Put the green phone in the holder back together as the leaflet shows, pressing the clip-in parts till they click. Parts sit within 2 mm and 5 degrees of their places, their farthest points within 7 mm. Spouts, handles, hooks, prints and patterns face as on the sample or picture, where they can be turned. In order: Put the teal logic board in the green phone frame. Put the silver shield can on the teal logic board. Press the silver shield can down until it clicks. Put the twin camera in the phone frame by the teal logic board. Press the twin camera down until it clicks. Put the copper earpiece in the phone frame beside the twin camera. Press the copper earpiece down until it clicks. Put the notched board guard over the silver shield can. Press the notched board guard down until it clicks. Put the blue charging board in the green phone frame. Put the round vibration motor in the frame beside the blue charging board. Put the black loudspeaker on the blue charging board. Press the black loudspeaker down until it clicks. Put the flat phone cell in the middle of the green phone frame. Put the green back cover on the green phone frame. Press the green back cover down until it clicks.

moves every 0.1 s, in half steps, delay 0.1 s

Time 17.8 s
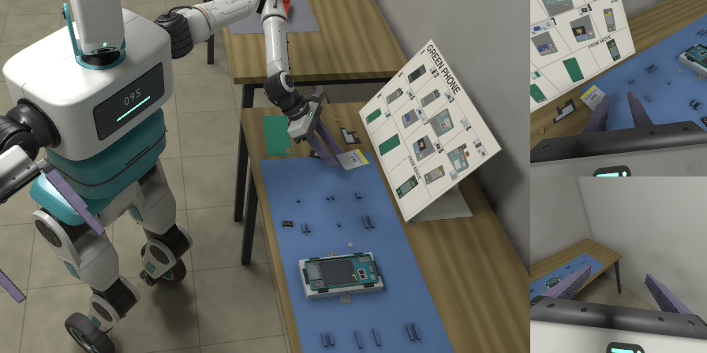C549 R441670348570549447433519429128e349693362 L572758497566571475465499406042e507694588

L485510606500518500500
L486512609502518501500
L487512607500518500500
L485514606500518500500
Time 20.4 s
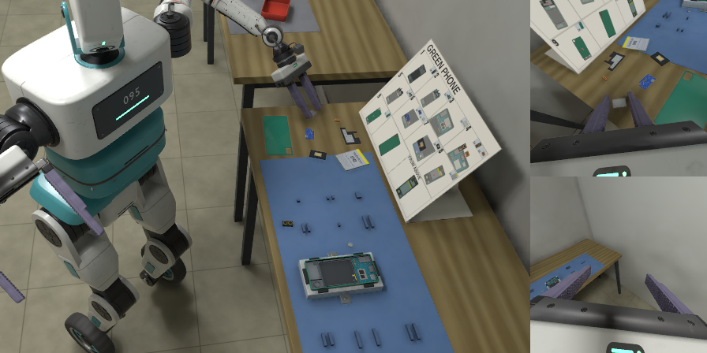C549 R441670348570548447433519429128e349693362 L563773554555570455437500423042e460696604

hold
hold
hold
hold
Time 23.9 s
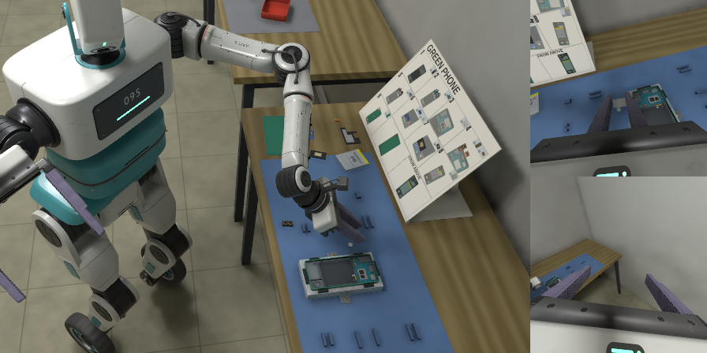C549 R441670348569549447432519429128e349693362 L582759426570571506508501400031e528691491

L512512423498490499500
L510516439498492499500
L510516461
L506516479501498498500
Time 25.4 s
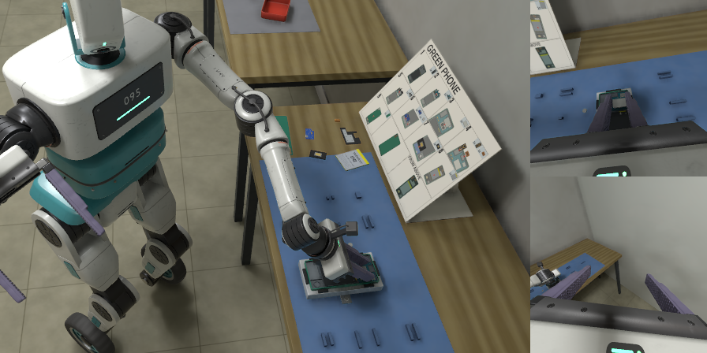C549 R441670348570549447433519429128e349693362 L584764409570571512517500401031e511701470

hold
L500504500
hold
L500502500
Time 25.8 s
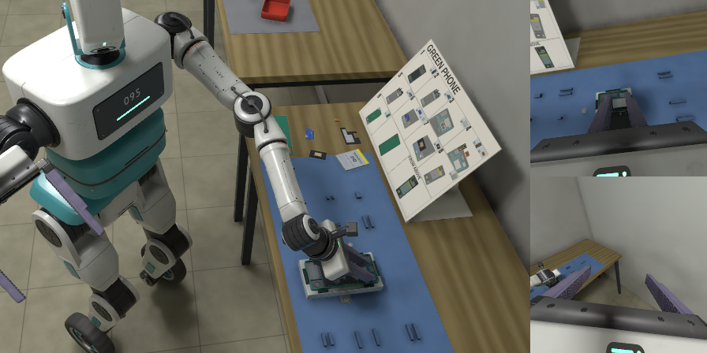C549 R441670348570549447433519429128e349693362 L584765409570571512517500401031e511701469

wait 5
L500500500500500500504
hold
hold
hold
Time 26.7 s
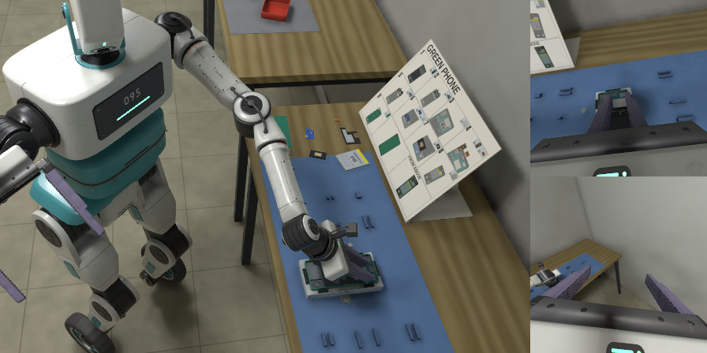C549 R441670348570549447433519429128e349693362 L584765409570571512517500401031e511701469

hold
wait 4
L497498501500500500465
hold
hold
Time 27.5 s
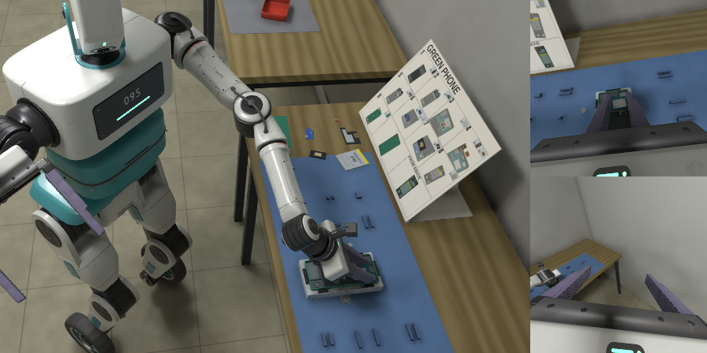C549 R441670348570549447433519429128e349693362 L584764409570571512517500401035e511701470

hold
hold
hold
hold
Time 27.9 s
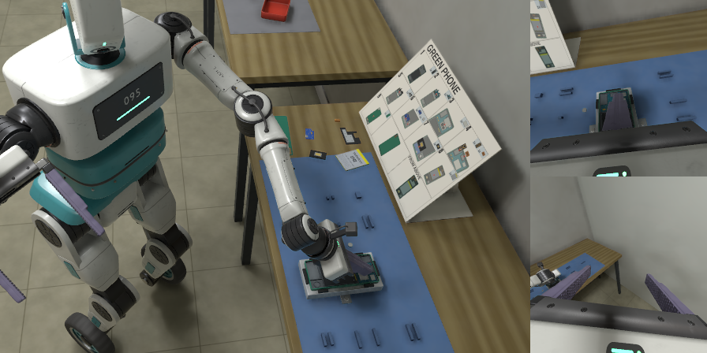C549 R441670348570549447433519429128e349693362 L584764409570571512517500401000e511701470

L501506498
L500512500
L496520500501500503500
L495528502502500505500
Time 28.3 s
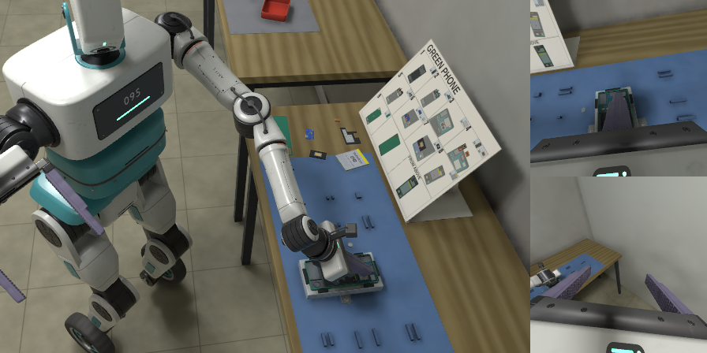C549 R441670348570549447433519429128e349693362 L584765409570570512517500401000e510702469

L491538501501500507500
L488548502501500509500
L490548503
hold
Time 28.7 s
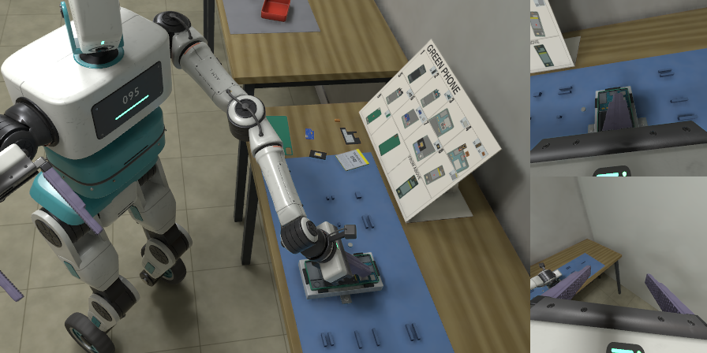C549 R440670349570548447433519429128e349693362 L584766409570570513517500401000e508703467

L490548503502500512500
hold
hold
L493532501499500508500
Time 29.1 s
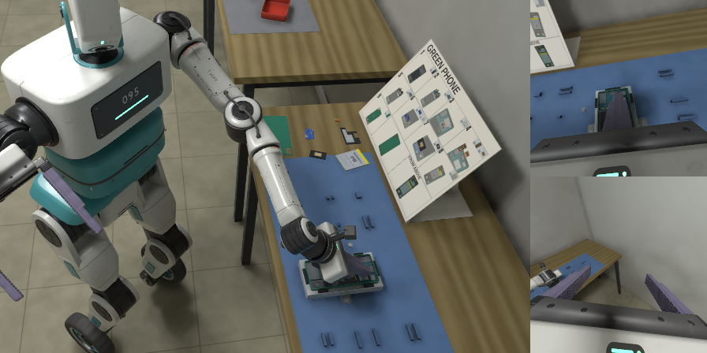C549 R440670349570548447433519429128e349693362 L584766409570570513517501402000e507704466

L497516501498500506500
L500502500498500504500
L500486500499502502538
L499476502498504499500
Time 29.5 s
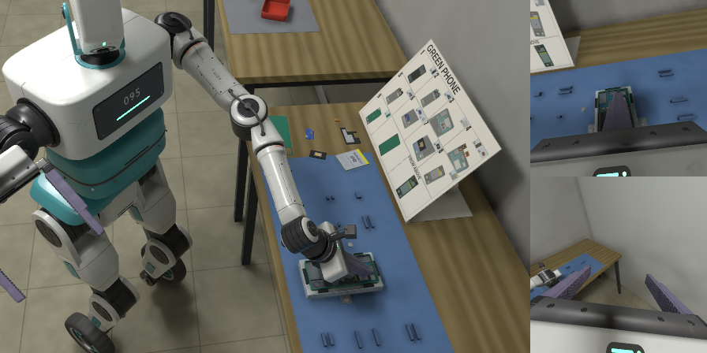C549 R441670348570549447433519429128e349693362 L584766408570571512517501401000e510701469

L495474507498508499500
L487478512499516502500
L480480518500524504500
L473484524500530504500
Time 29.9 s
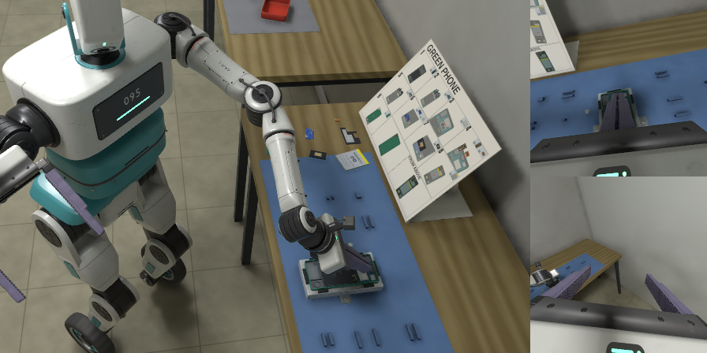C549 R441670348570548447433519429128e349693362 L582760410571571505508500400025e522694481

L470488527500534504500
L470492527501536503500
L468496526501536503500
L468498526500536504500e527474576
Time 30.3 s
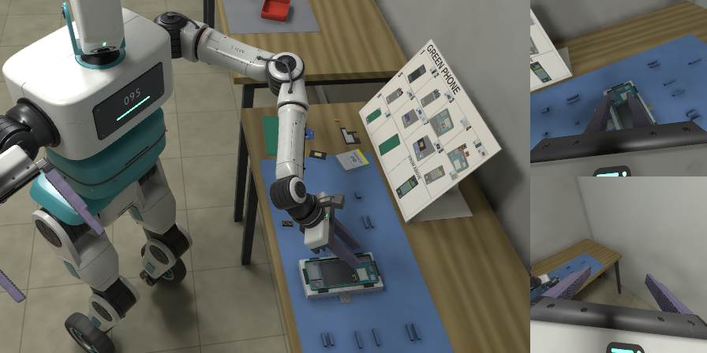C549 R441670348570548447433519429128e349693362 L575757416568572487482500402038e532688499

L469498524502538505500
L469500524503536503500
L468502526501536503500
L468500526501536503500
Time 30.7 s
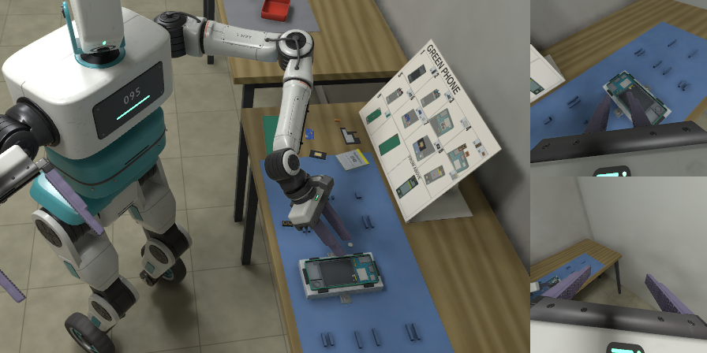C549 R441670348570548447433519429128e349693362 L568757421560574470455500411038e536685515

L468502526501536503500
L468504526503536503500
L468504526503536503500
L466504525501536503500
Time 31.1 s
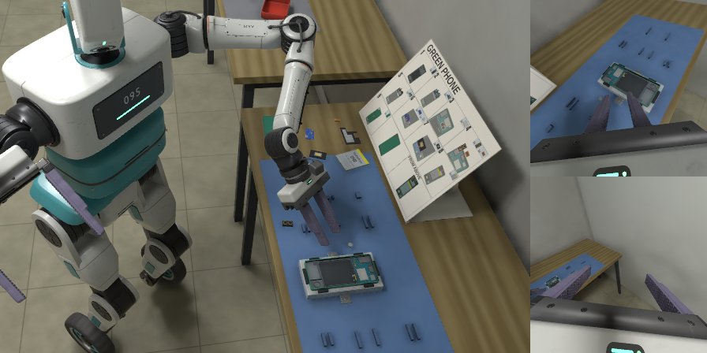C549 R441670348570549447433519429128e349693362 L562757427550575457435500424038e537684527

L466506525501536503500e494490558
L468508526504536502500
L467508528504536502500
L465510527503536503500
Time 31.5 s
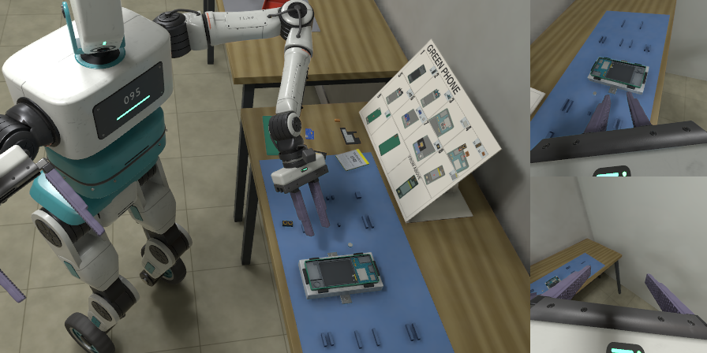C549 R441670348570549447433519429128e349693362 L553759433534576445414501448038e535682542

L468510526503536503500
L468512526502536501500
L465514527502536501500
L468516526502534501500
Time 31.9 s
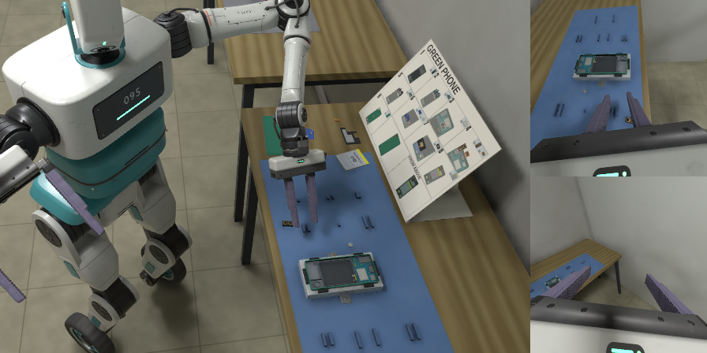C549 R441670348570549447433519429128e349693362 L546761439517577439404500473038e533682551

L471518523503532499500e493510523
L477520519503526499500e496516516
L481520514502520501500
L487520510502514501500
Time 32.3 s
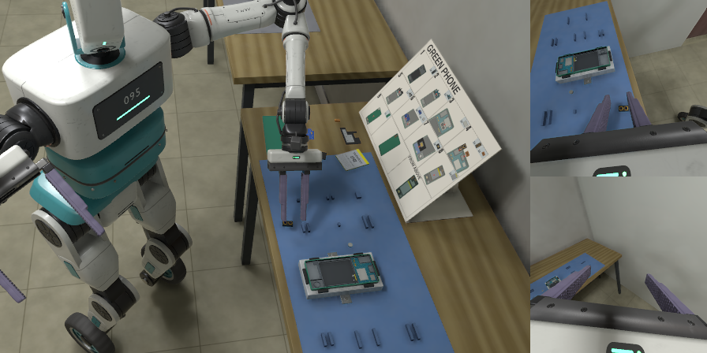C549 R441670348570548447433519429128e349693362 L540765444504578438400500494038e531684555

L493520506502508501500
hold
L498504499500502500500
hold
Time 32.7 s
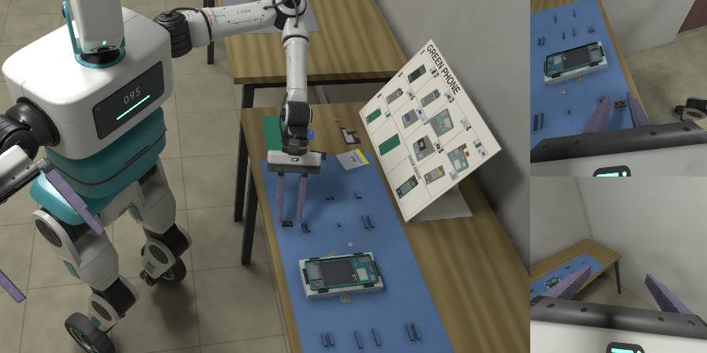C549 R441670348570549447433519429128e349693362 L539768445500579438400500500038e532686555

L500500500
hold
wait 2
L501510503
L501520503
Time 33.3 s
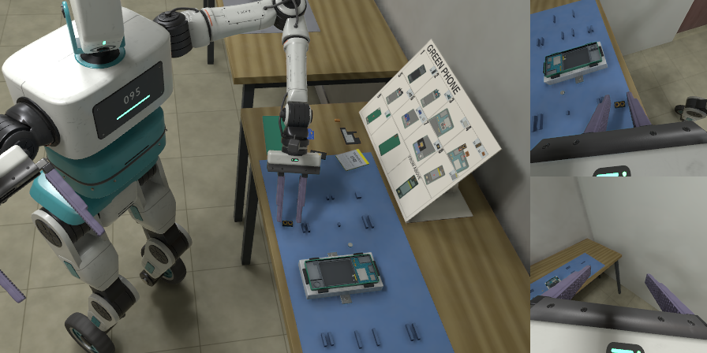C549 R441670348570549447433519429128e349693362 L539769445500579438400500500038e532686555

L500522500
L500518500
hold
hold
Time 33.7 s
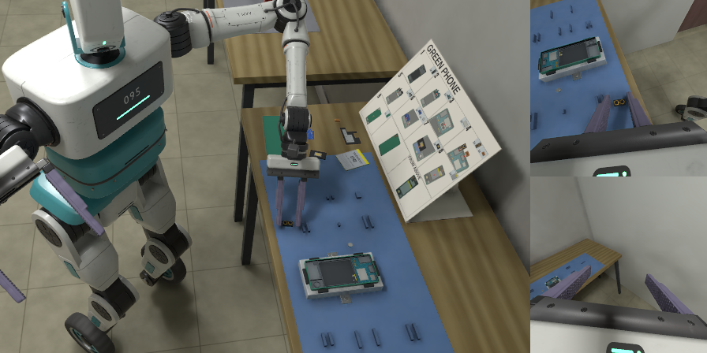C549 R441670348570549447433519429128e349693362 L539772445500579438400500500038e532687554

hold
L500500500500500500487
hold
hold
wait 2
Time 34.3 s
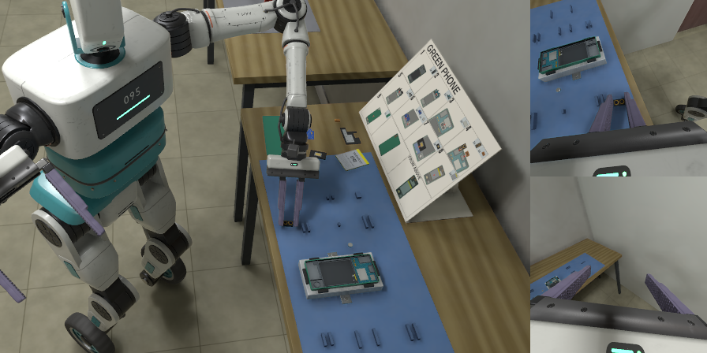C549 R441670348570549447433519429128e349693362 L539772445500579438400500500027e532687554

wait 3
L503490497500498500500
L509478493
L526468483500498500500
L546464471500496500500
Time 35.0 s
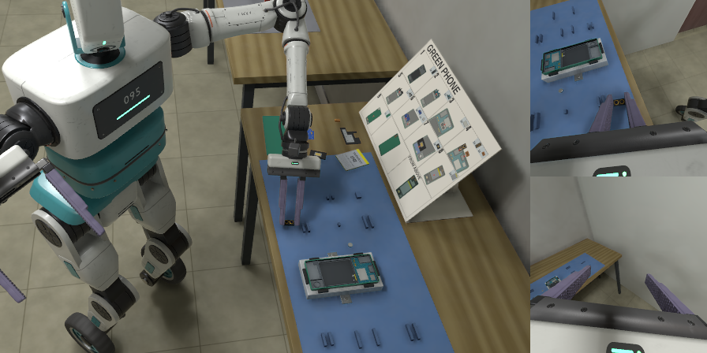C549 R441670348570548447433519429128e349693362 L540769444500579438400500499027e532686553

L563464461500494500500
L575466455500492500500e513488451
L581474451500490500500
L584478448501490498500
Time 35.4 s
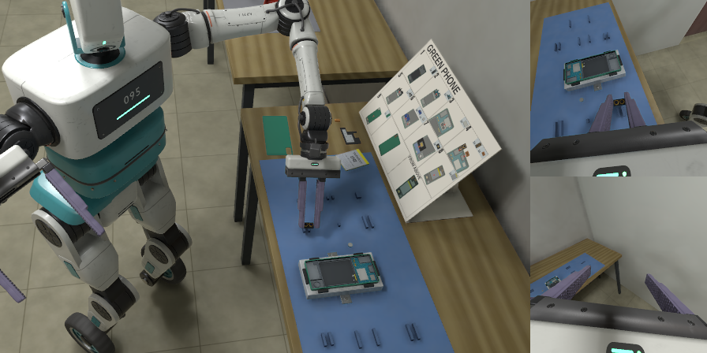C549 R441670348570549447433519429128e349693362 L555762435503579439400499494027e535684544

L584486448501490498500
L583490450498490499500
L577498454498492499500
L569504459501492498500
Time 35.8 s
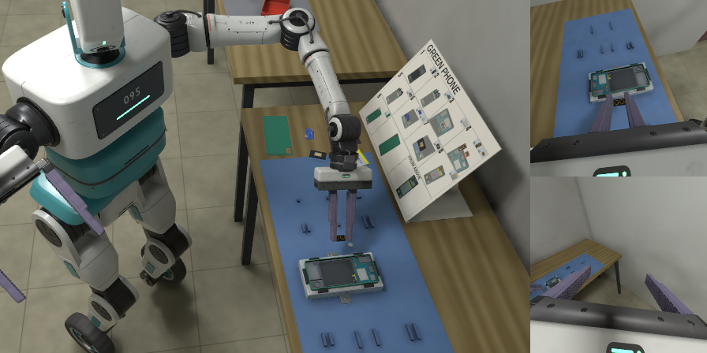C549 R441670348570549447433519429128e349693362 L571759425507579439401499488027e537687533

L556512469501494498500
L542518476499494497500
L525520486
L512516492
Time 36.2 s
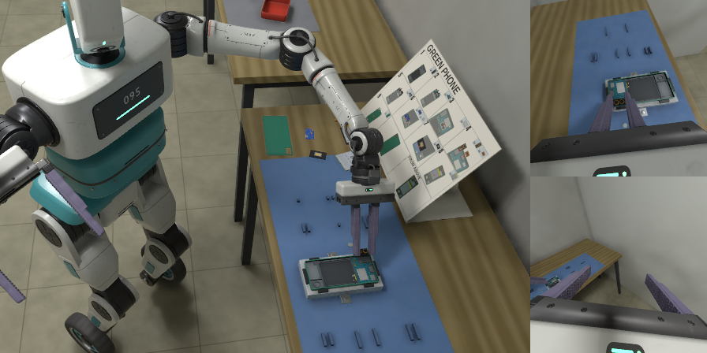C549 R441670348570549447433519429128e349693362 L584762417510579439401500483027e537693519

L505510498
hold
hold
hold
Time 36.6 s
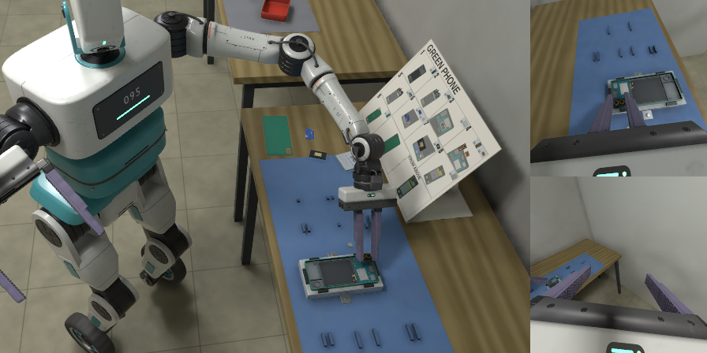C549 R441670348570549447433519429128e349693362 L585763417511579439401500483027e537694518

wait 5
L502504501
L502506501
L500508500
L500506500
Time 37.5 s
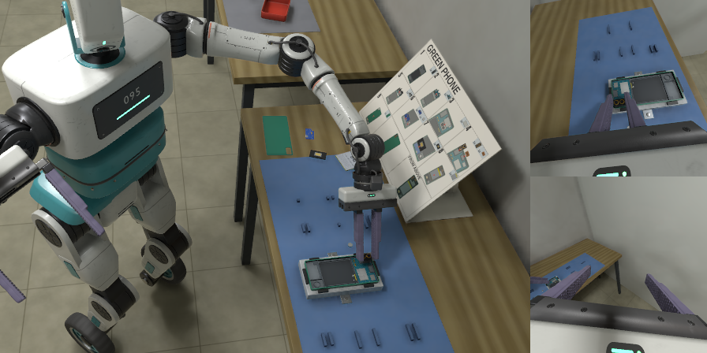C549 R441670348570549447433519429128e349693362 L585764417511579439401500483027e537694518

L499504502
hold
hold
hold
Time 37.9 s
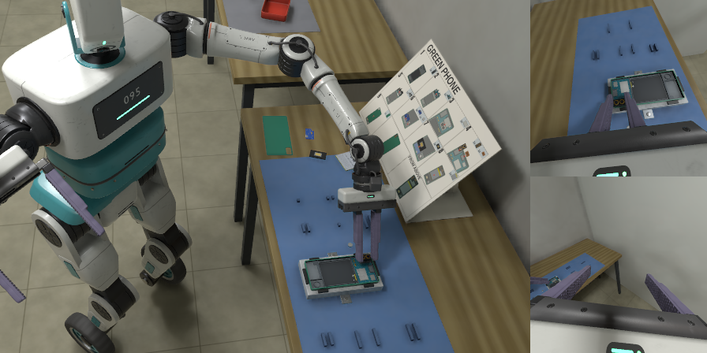C549 R441670348570549447433519429128e349693362 L585765417511579439401500483027e537694518

hold
hold
hold
L500500500500500500504
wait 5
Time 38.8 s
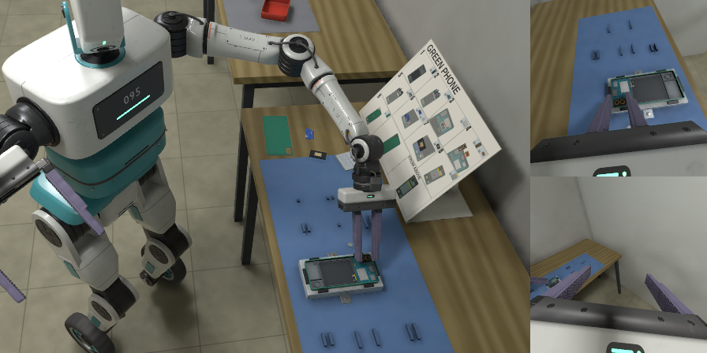C549 R441670348570549447433519429128e349693362 L585765417511579439401500483031e537694518

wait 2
L500498500
L501494498
hold
L499498497
hold
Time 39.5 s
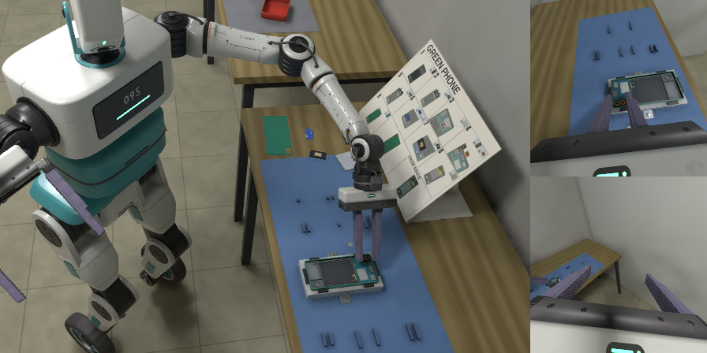C549 R441670348570549447433519429128e349693362 L585764417511579439401500483031e537694518

L500500500500500500469
hold
hold
hold
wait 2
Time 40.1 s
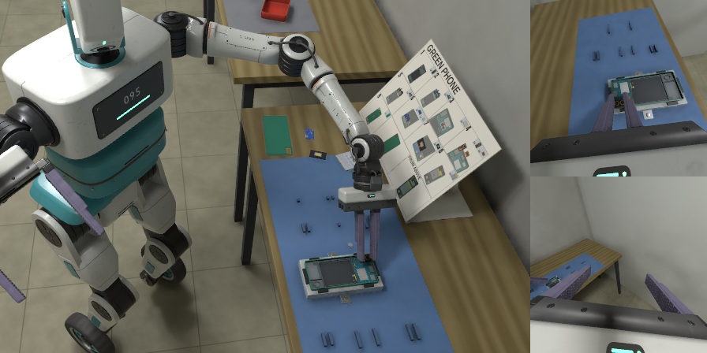C549 R441670348570549447433519429128e349693362 L585764416511579439401500483000e537694518

hold
hold
L500502500
L500504500
L499512502502500501500
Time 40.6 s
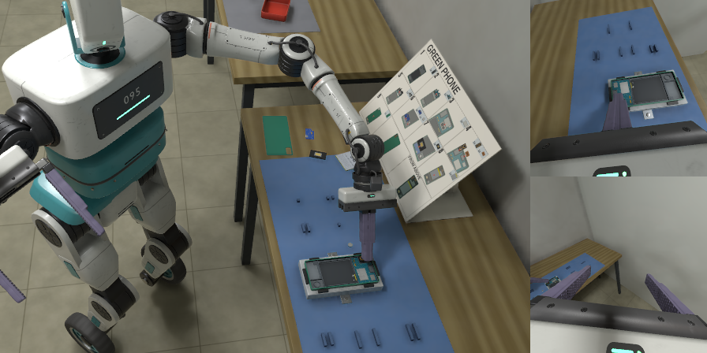C549 R441670348570549447433519429128e349693362 L585764417511579439401500483000e537694518

L498524506505500504500
L495538511507502505500
L492550514509502504500
L491556516
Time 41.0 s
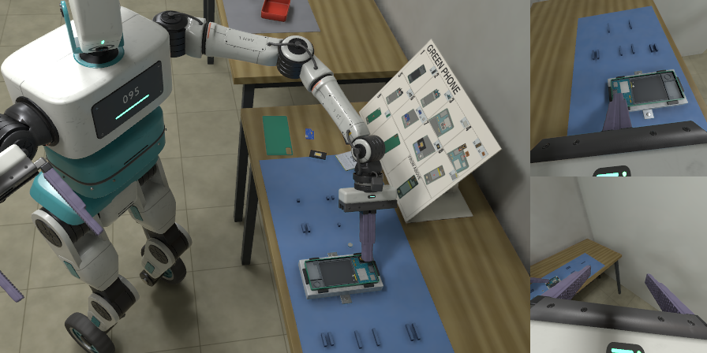C549 R441670349570548447433519429128e349693362 L585765417510579439401499483000e536695517

hold
L491554516510502506500
hold
hold
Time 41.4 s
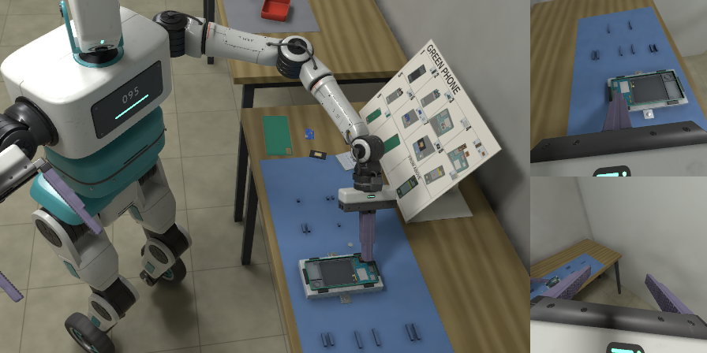C549 R441670349570548447433519429128e349693362 L585765417510579439401499483000e536696517

L494536510507500503500
L496520505506500502500
L497504501504500502500
L500492500503500499520
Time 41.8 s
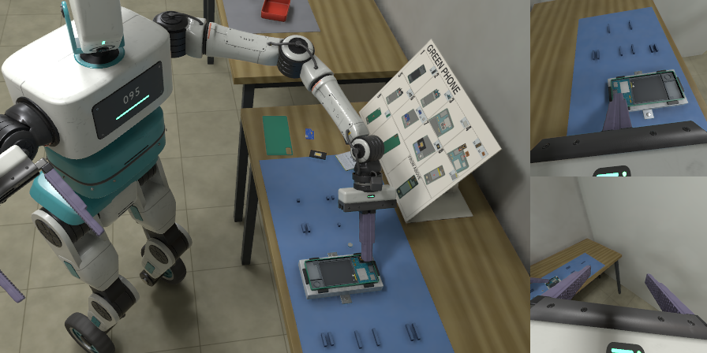C549 R441670348570549447433519429128e349693362 L585765417510579439402499483000e537695518

L500480506501498498500e503478510
L501472520500494500500e503470525
L500474548500486500500e503462551
L501478572500478500500
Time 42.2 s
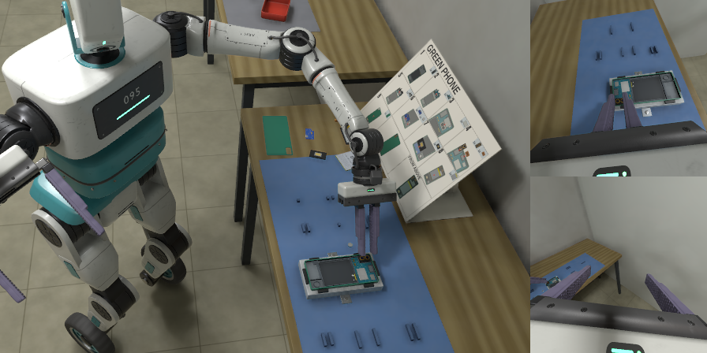C549 R441670348570548447433519429128e349693362 L585760422514579440403500477020e537689525

L500484591502472501500
L499486597499468502500
L498492601499468502500
L499494603501468503500e477488588
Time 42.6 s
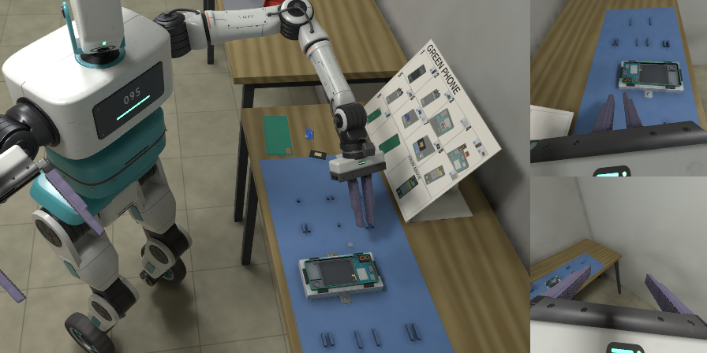C549 R441670348570548447433519429128e349693362 L585757443528578444410500456020e534680544

L499496603502468501500e473502586
L499500603500468500500e470514585
L501500604500466500500e467526581
L502502607502466501500e463526575
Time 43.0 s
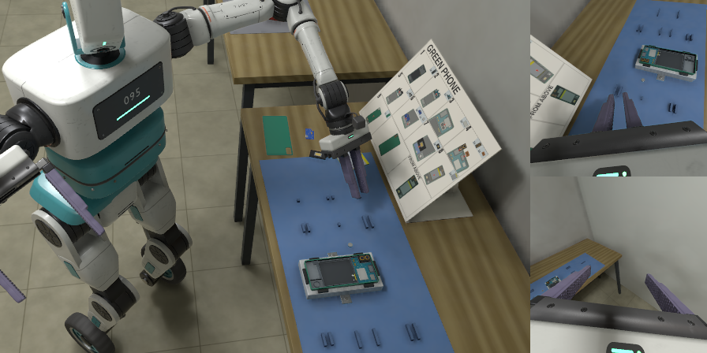C549 R441670348570548447433519429128e349693362 L585756466541578453424500435020e527683563

L500504606502468501500e459522568
L499504603499468502500e453518567
L500504606499466502500
L500506606502466501500
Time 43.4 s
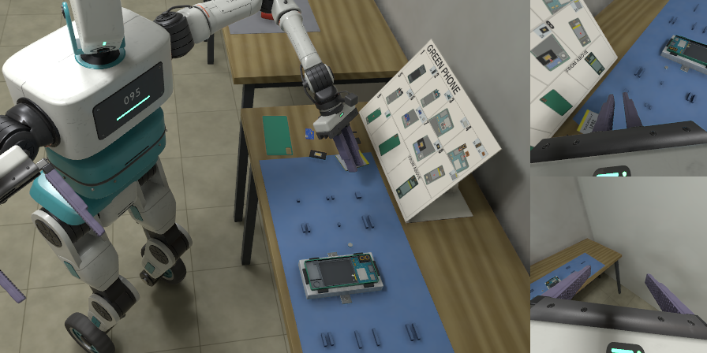C549 R441670348570549447433519429128e349693362 L585757489551579464443499418020e517688579

L499508603502468501500
L499510603502468501500
L498510605502466501500
L500512606500466500500
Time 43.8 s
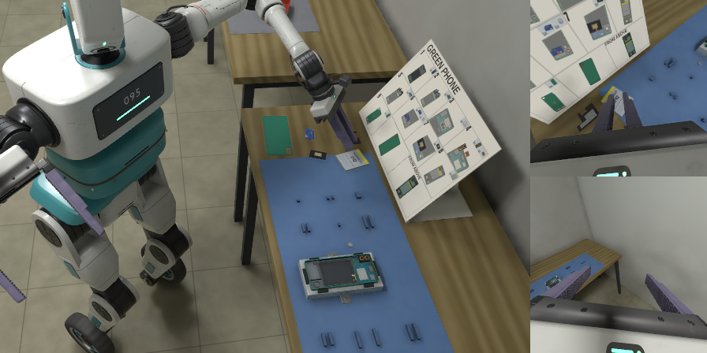C549 R441670348570549447433519429128e349693362 L584758510557579477462500407020e508692587

L500514606500468500500
L498516605502468501500
L497518598502470501500
L498520590501472498500e458520518
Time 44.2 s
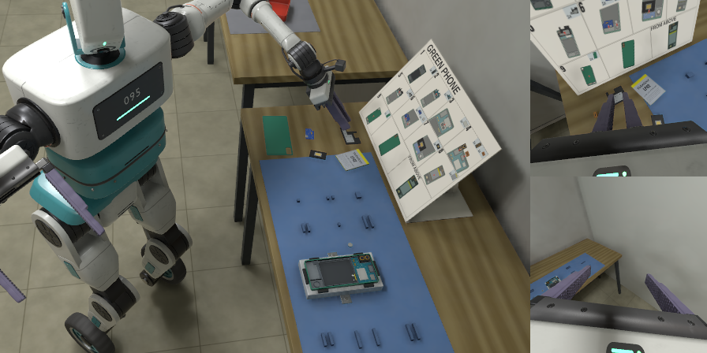C549 R441670348570549447433519429128e349693362 L584762535561579493489500401020e494698596

L499524575500476500500
L500524558500482500500
L497524538502488501500
L499518519502494501500
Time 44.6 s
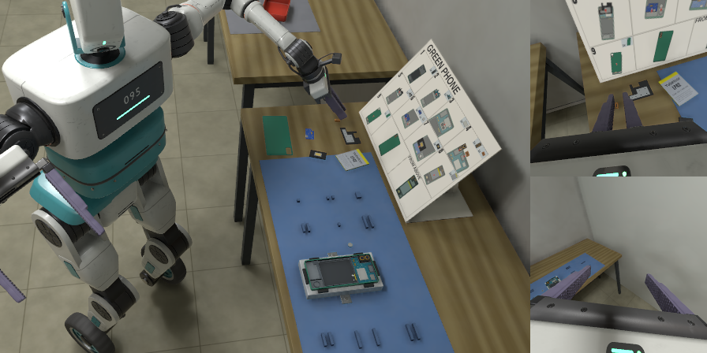C549 R441670348570549447433519429128e349693362 L583767549561579502503500400020e488700598

L500510506
hold
hold
L500500500
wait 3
L500510500
